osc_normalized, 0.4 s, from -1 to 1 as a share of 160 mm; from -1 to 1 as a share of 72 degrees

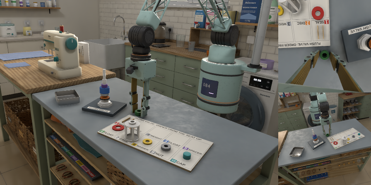R 838 75 28, 0 0 -100, 5 -100 0, 51. Camera 1529 843 477, -63 -70 -33, -75 66 3

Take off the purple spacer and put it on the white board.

[0.014, -0.019, 0.325, 0.000, 0.000, 0.000, 0.42]
